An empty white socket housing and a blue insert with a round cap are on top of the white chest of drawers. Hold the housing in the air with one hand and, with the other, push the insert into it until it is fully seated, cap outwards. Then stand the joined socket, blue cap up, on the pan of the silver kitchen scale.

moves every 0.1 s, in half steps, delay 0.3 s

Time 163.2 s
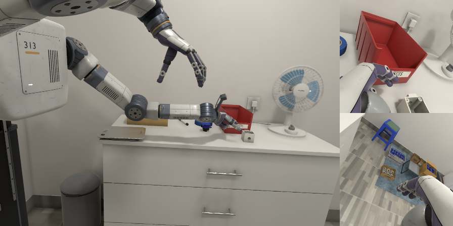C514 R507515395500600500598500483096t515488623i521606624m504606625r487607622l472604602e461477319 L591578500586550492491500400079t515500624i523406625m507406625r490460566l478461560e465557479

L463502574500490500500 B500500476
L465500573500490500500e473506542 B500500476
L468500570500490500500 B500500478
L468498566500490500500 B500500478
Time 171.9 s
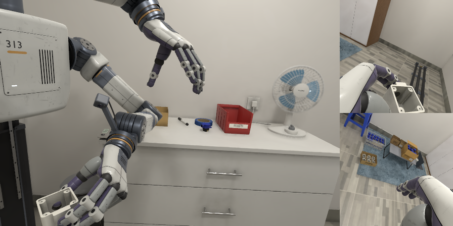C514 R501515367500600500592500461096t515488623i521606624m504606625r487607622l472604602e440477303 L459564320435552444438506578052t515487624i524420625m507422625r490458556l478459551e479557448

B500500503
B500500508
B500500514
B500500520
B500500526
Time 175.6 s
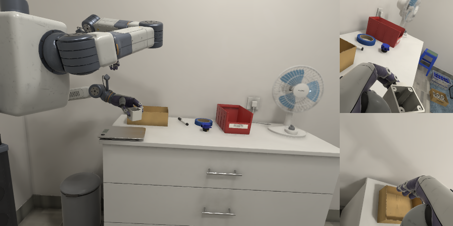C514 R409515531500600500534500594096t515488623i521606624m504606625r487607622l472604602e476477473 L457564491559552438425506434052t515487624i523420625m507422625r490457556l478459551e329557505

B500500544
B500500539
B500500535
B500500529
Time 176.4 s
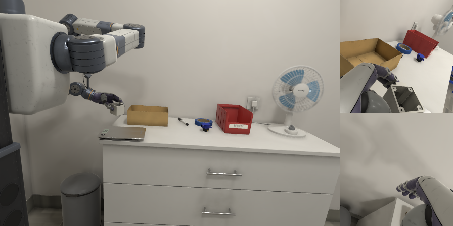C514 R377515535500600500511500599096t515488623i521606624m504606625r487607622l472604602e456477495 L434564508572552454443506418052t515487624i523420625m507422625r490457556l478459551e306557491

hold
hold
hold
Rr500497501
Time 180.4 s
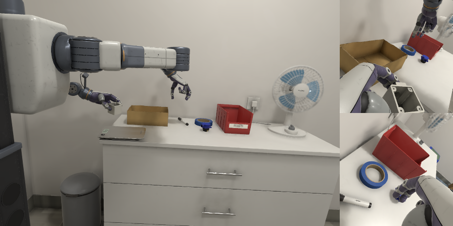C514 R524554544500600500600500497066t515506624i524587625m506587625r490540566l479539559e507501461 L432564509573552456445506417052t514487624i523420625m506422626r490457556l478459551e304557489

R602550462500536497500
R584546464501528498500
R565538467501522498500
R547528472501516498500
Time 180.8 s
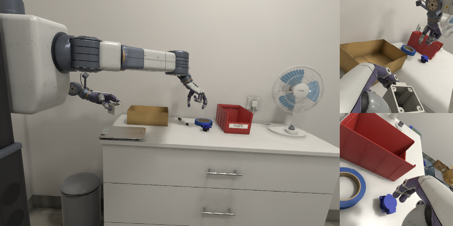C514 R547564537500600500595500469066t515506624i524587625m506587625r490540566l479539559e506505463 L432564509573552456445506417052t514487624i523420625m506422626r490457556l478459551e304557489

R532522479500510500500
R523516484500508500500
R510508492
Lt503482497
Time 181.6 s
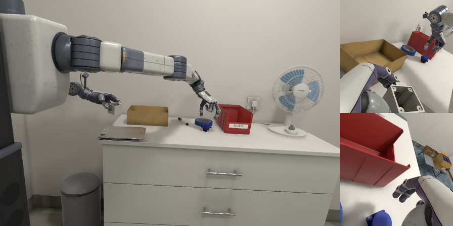C514 R559572529500600500589500455066t515506624i524587625m506587625r490540566l479539559e505509464 L432564509573552456445506417051t516487624i523420626m506422626r490457556l478459551e304557489

R496522499
R494536498500498500500
R494546498
R496544499
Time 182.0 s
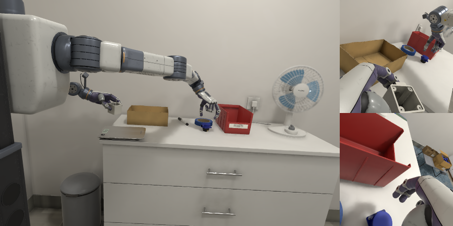C514 R559574529500600500589500455066t515506624i524587625m506587625r490540566l479539559e505510465 L432564509573552456445506417051t516487624i523420626m506422626r490457556l478459551e304557489

R496536499t500503500i500498500m500498500
R496526499t500505500i500495500m500495500
R496520499t500505500
R500512500t500504500i500498500m500498500
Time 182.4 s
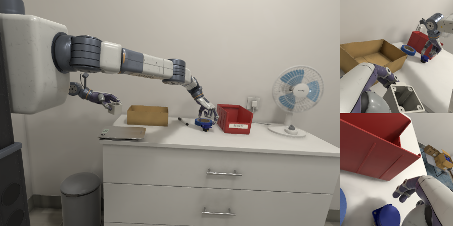C514 R558583529500600500590500456065t515507624i524587625m506587625r490540566l479539559e504514465 L432564509573552456445506417051t516487624i523420626m506422626r490457556l478459551e304557489

Rt500501500i500499500m500499500
R500500500t500503500i500498500m500498500
Rt499500500i500499500m500499500
hold
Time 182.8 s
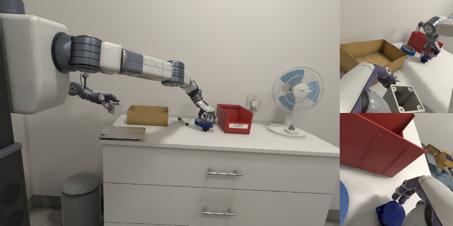C514 R557585529500600500590500456056t515512624i524582625m506583625r490540566l479539559e503515466 L432564509573552456445506417051t516487624i523420626m506422626r490457556l478459551e304557489

Rt500507500i500492500m500492500 Lt500483498
Rt500512500i500488500m500488500
Ri500488500m500488500
Rt500510500i500495500m500495500
Rt500502499i500499499m500499499
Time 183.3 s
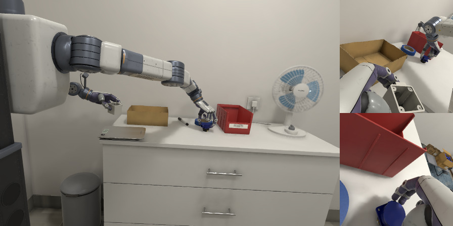C514 R557585529500600500590500456047t515516624i524577625m506578626r490540566l479539559e503515466 L432564509573552456445506417051t515487624i523420626m506422626r490457556l478459551e304557489

Rt501507498i499498499m500497498r500500498l500500499
Rt501512497i499494498m500494497r500500497l500500497
Ri499494499m500494498l501500497
Rt501512498i499493499m500493499r500500497
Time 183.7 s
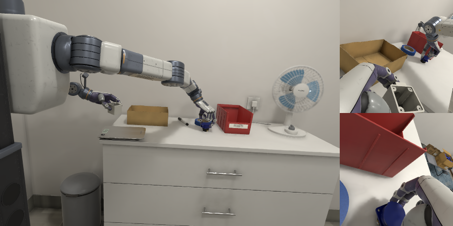C514 R557585529500600500590500456038t515520625i524572625m506573626r490540566l479539559e503515466 L432564509573552456445506417051t515487624i523420626m506422626r490457556l478459551e304557489

R500498500m500494499r500500497l501501498
R498492499l500500498
R494482498r500500497l500500498
R485468494l500500498
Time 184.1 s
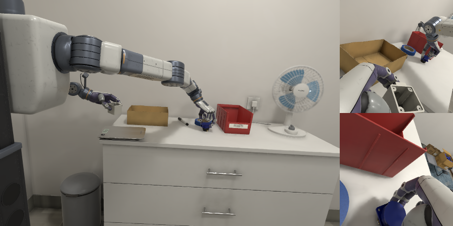C514 R557585529500600500590500456036t515521624i524571625m506572625r490540563l479539556e503515466 L432564509573552456445506417051t515487624i523420626m506422626r490457556l478459551e304557489

R469452488500502500500r500501497l500501498
R448440483500512500500e524462473
R422432479500534500500
R401430477500554500500r500501498l500501498
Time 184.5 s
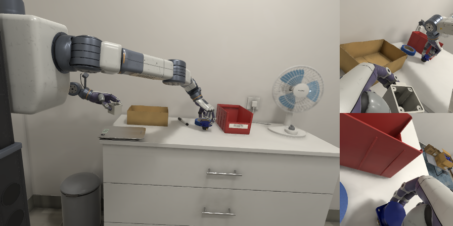C514 R555581528500600500590500456035t515521624i524571625m506571625r490540559l479540554e506511461 L432564509573552455445506417051t515487624i523420626m506422626r490457556l478459551e304557489

R388432475502566501500
R385438475500568503500e494478515
R390448476500566503500r500502499l500501500e490452518 Le498502499
R394454477499566502500e485430521
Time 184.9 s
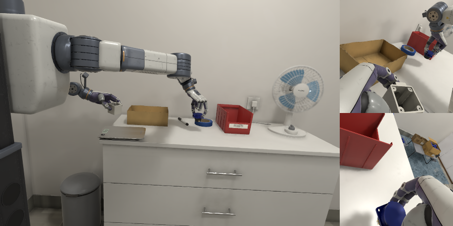C514 R539567524501600501575500434035t515521624i524571625m506571625r490541557l478541552e508505459 L432564509573552455445506417051t515487624i523420626m506422626r490457556l478459551e304557489

R394456477500568503500e486428517
R387458477500572503500e488442511
R385460475500572503500e494462501
R387464477499572504500e500478493
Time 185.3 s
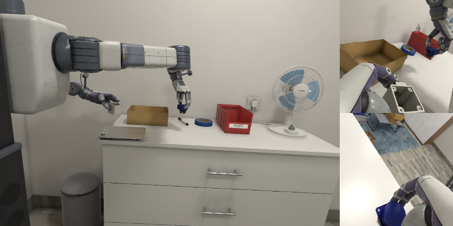C514 R516557519501600503537502407035t515521624i524571625m506571625r490543556l478542551e506494462 L432564509573552455445506417051t515487624i523420626m506422626r490457556l478459551e304557489

R387466477501574506500
R387468479502574504500
R387470479502572504500
R387474479504572505500
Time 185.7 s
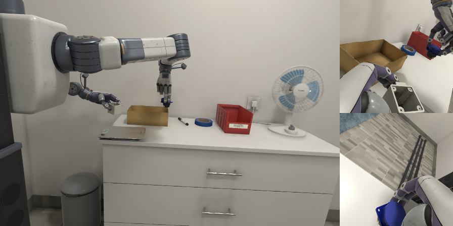C514 R493549515502600503488503401035t515521624i524571625m506571625r490543556l478542551e506488461 L432564509573552455445506417051t515487624i523420626m506422626r490457556l478459551e304557489

R388478482503572507500
R389480483503574507500e514492470
R389484483503574507500
R392490483504572505500
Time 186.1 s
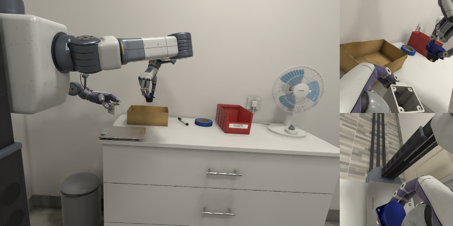C514 R470543510503600505441506419035t515521624i524571625m506571625r490543556l478542551e509488456 L432564509573552455445506417051t515487624i523420626m506422626r490457556l478459551e304557489

R400496486503568507500
R411502491503562507500
R427510495503548507500
R444516500502534504500
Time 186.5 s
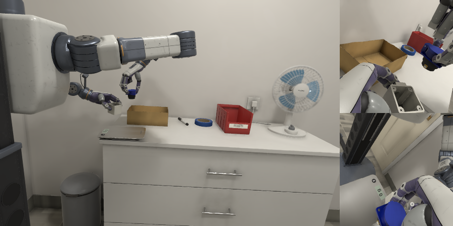C514 R448541507503600506410505458035t515521624i524571625m506571625r490543556l478542551e511486450 L432564509573552455445506417051t515487624i523420626m506422626r490457556l478459551e304557489

R462522502502520504500
R477524506e496498509
R488518504502502501500
hold
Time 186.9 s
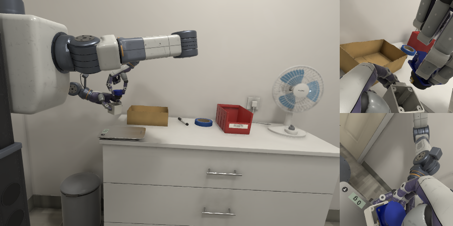C514 R435543506502600506401503487035t515521624i524571625m506571625r490543556l478542551e511486450 L432564509573552456445506417051t515487624i523420626m506422626r490457556l478459551e304557489

hold
hold
R503502500500500503500
R506504499501500508500
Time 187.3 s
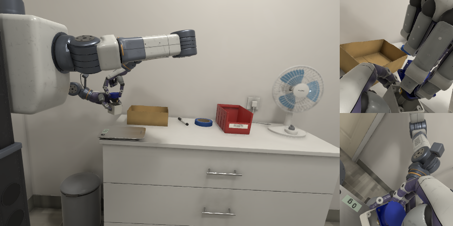C514 R432546507502600507401503489035t515521624i524571625m506571625r490543556l478542551e511486451 L432564509573552456445506417051t515487624i523420626m506422626r490457556l478459551e304557489

R508508499501500513500t500512498i500495499r499500500
R510508497502498514500
R511510495502498514500
R505510496
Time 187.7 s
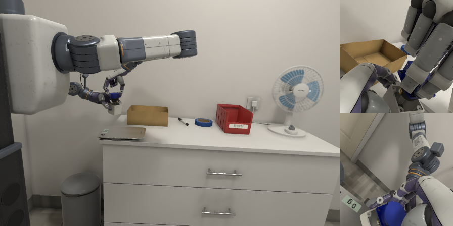C514 R433547506498600507401499489035t515521624i524571625m506571625r490543556l478542551e512488449 L432564509573552456445506417051t515487624i523420626m506422626r490457556l478459551e304557489

R501510498
R497510500
R497510500
R499510502
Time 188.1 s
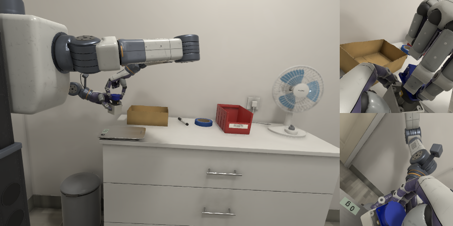C514 R434549506491599508401492488035t515521624i524571625m506572625r490543556l478542551e514491447 L432564509573552456445506417051t515487624i523420626m506422626r490457556l478459551e304557489

R499510502
R499510502
R500510500
R500510500
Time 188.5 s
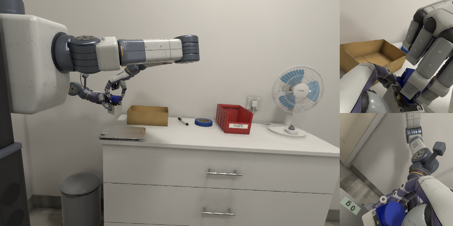C514 R434551506491599508401492488035t515521624i524571625m506572625r490543556l478542551e513491447 L432564509573552456445506417051t515487624i523420626m506422626r490457556l478459551e304557489

R500510500
R499510502
R499510502
R499510502
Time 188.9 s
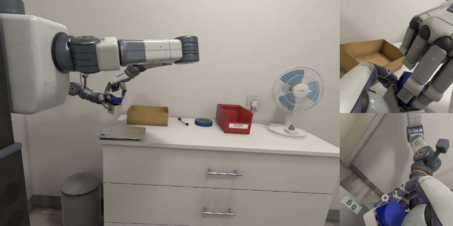C514 R434553506491599508401492488035t515521624i524571625m506572625r490543556l478542551e513492448 L432564509573552456445506417051t515487624i523420626m506422626r490457556l478459551e304557489

R500510500
R500510500
R500510500
hold
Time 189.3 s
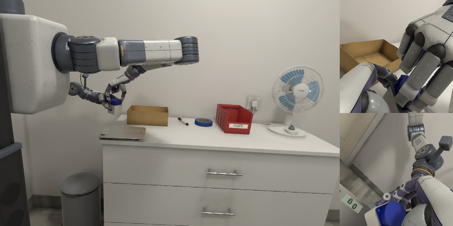C514 R433555507491599508401492488035t515521624i524571625m506572625r490543556l478542551e513493448 L432564509573552456445506417051t515487624i523420626m506422626r490457556l478459551e304557489

Lt504483498i500512498
R500504500
hold
R500500500t502512498i499494499 L500500500500500500500
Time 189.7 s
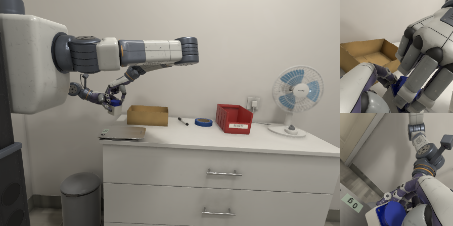C514 R433556507491599508401492488035t515521624i524571625m506572625r490543556l478542551e513493449 L432564509573552456445506417051t513487624i523420625m506422626r490457556l478459551e304557489

hold
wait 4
Rt501508499i499496499m500496499
Rt500502500i500499500m500499500
Rt500498500i500502500m500502500
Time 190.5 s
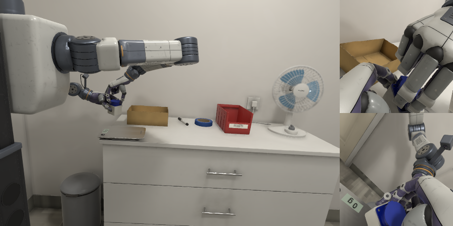C514 R433556507491599508401492488036t515520624i524571625m506572625r490543556l478542551e513493449 L432564509573552455445506417051t515487624i523420625m506422626r490457556l478459551e304557489

Rt500497500i500504500m500504500
Rt500494500i500508500m500507500r500500501l500500501
Rt500492500i500510500m500509500r500498504l501498503
Rt500492500i500509500m500509500r500499503l501497504
Ri500503500m500507500r500498506l500499504
R500496500t501500500i500499500m500501500l500500503
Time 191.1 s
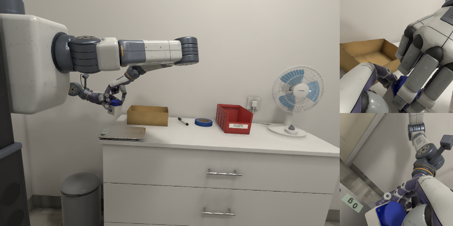C514 R433556507491599508401492488049t515515624i524579625m506578625r490542557l478541552e513493449 L432564509573552456445506417051t515487624i523420625m506422626r490457556l478459551e304557489

R503482500t500502500m500498500r500500504l500500503
R508462499m500497500r500500502
R519444501r500500502
R534430504r500500502l501500501 L503502500
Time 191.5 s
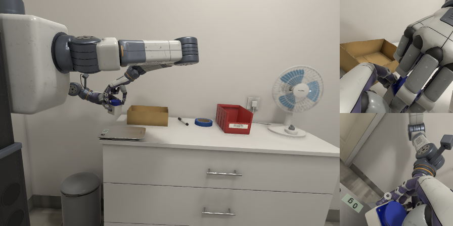C514 R434555507491599508401492488056t515511624i524581625m506583625r490540563l478540557e513493448 L432564509573552456445506417051t515487624i523420625m506423626r490457556l478459551e304557489

R560420513498500496500l501500501 L517506500
R583418521497500493500 L535512495
R599428530499500492500l500499501 L555518485497502500500
R606438533499502492500 L568524472496502499500
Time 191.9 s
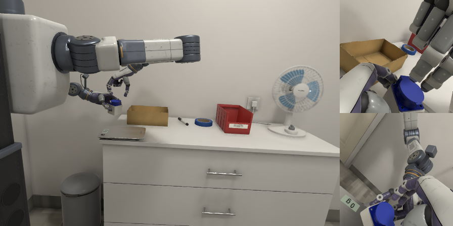C514 R441541507492599508401493488054t515512624i524581625m506581625r490540566l478540559e515490444 L433565509573552456445506417051t515487624i523420625m506423626r490457556l478459551e306557489

R608446534499502492500e497482500 L573532459496502499500
R603450534499500492500e494476505 L565542450496500499500
R584460527499500492500e492482514 L543546457
R564468520 L522546469498500499500
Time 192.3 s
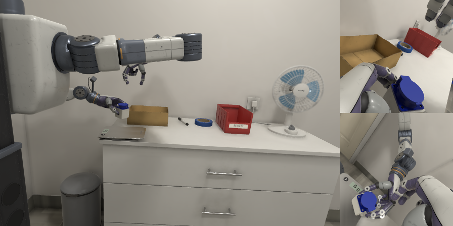C514 R459529513496600507401497489054t515512624i524581625m506581625r490541566l478539560e515489441 L444569505573551453444504417051t516487624i523420625m506423626r490457556l478459551e314560488

R546474515499500494500 L507538483
R532480510 L500530490
R515490506 L498516496
hold
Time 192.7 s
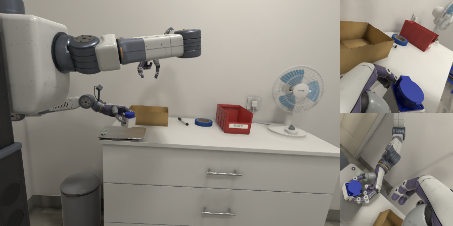C514 R476520518500600507401501489054t515512624i524581625m506581625r490541566l478539560e514485443 L452579497573549452444503417051t516487624i523420625m506423626r490457556l478459551e323567482

R500500500 L500500500t501483498m500507497
R500500500
hold
L500502500
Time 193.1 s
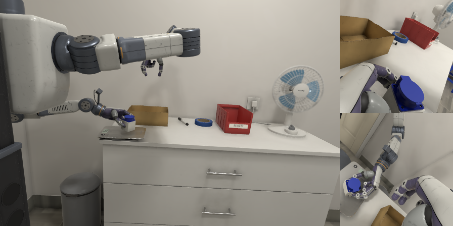C514 R478519519501600507401502489054t515512624i524581625m506581625r490541566l478539560e513485444 L452581496573549452444503417051t515487624i523420625m506423625r490457556l478459551e323568481

L500506500
L500510500
L500512500
L500512500
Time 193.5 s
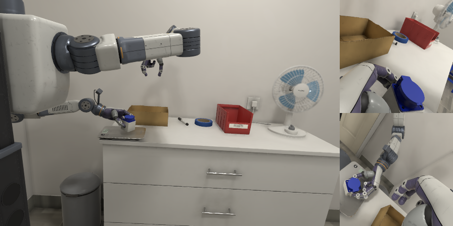C514 R478519519501600507401502489054t515512624i524581625m506581625r490541566l478539560e513485444 L452581496573549452444503417051t515487624i523420625m507423625r490457556l478459551e323568481

L500512500
L500512500
L500514500
L500498500
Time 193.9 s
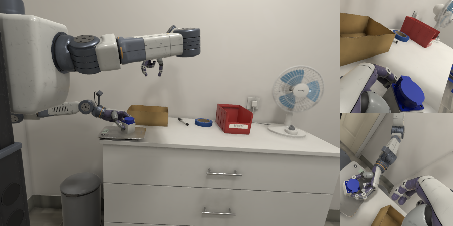C514 R478519519501600507401502489054t515512624i524581625m506581625r490541566l478539560e513485444 L452583496573549452444503417051t515487624i523420625m507423625r490457556l478459551e323568480

hold
hold
hold
hold
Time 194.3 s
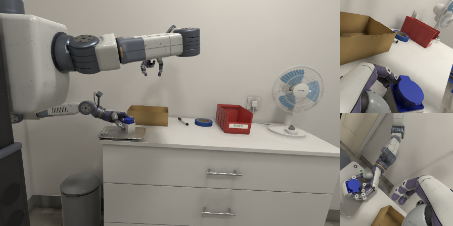C514 R478519519501600507401502489054t515512624i524581625m506581625r490541566l478539560e513485444 L452584496573549452444503417051t515487624i524420625m507423625r490457556l478459551e323568480

hold
Lt500489499i500507499m499504499
Lt500497500i500502500m500501500
Lt500502500i500499500m500498500
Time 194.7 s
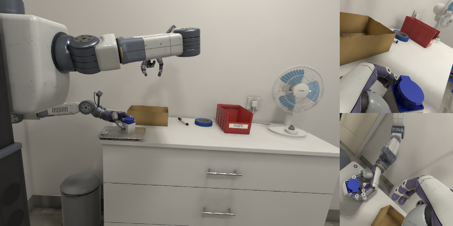C514 R478519519501600507401502489054t515512624i524581625m506581625r490541566l478539560e513485444 L452584496573549452444503417051t515487624i524420625m507423625r490457556l478459551e323568480

Lt500503500i500497500m500496500
Lt500506500i500493500m500492500r500500501l500500501
Lt500509500i500490500m500489500r500502503l500501504
Lt500506500i500494500m500492500l500501503
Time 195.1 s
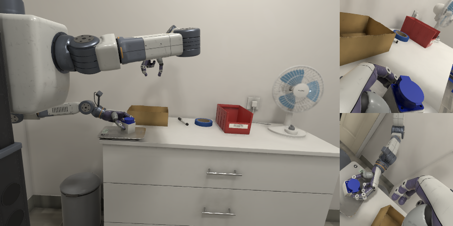C514 R478519519501600507401502489054t515512624i524581625m506581625r490541566l478539560e513485444 L452584496573549452444503417055t515490624i524418625m507421625r490457556l478459551e323568480

Lt500502500r500502506l501502505
L496498502t500506500i500494500m499493500r500501505l500500503
L487492508l500500503
L474484516r500500502l500500502
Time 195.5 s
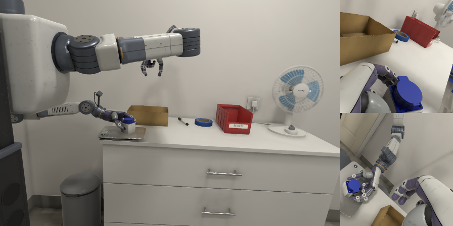C514 R478519519501600507401502489054t515512624i524581625m506581625r490541566l478539560e513485444 L452584496573549452444503417071t515497624i524410625m507411625r490459560l478460555e323568480

L460472526t500501500r500500502
L450460533r500500502
L442444540r500500502l501500501
L442436537
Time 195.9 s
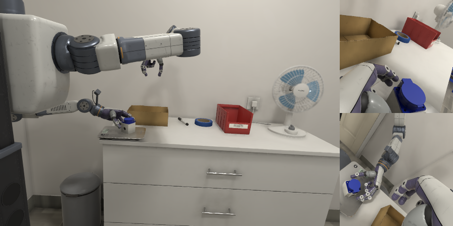C514 R478519519501600507401502489054t515512624i524581625m506581625r490541566l478539560e513485444 L447580499573549452444503417083t515503624i524404625m506405625r490460564l478460558e318566482

L450436533
L463448525l500501501
L472462519
L478474514
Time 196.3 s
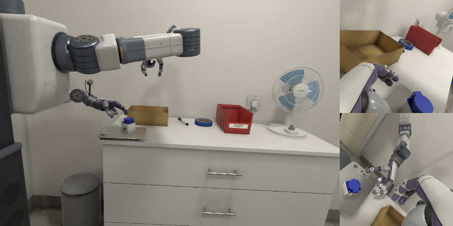C514 R478519519501600507401502489054t515512624i524581625m506581625r490541566l478539560e513485444 L436568507573550453444503417083t515502624i524404625m506405625r490460566l479460559e308559488

L490486508
L496496502
hold
hold
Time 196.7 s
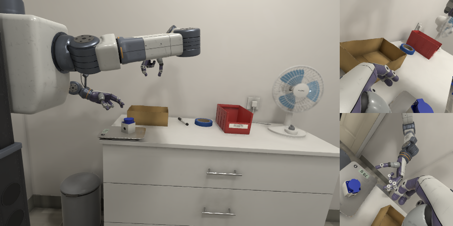C514 R478519519501600507401502489054t515512624i524581625m506581625r490541566l478539560e513485444 L431562510573549452444503417083t515502624i524404625m506405625r490460566l479461560e304555490

hold
hold
hold
hold
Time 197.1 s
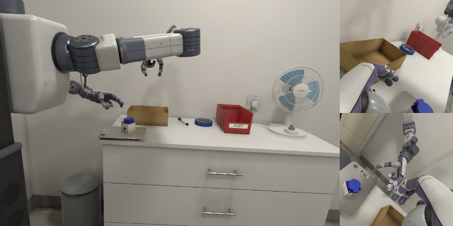C514 R478519519501600507401502489054t515512624i524581625m506581625r490541566l478539560e513485444 L431562510573549452444503417083t515502624i524404625m506405625r490460566l479461560e304555490

hold
hold
hold
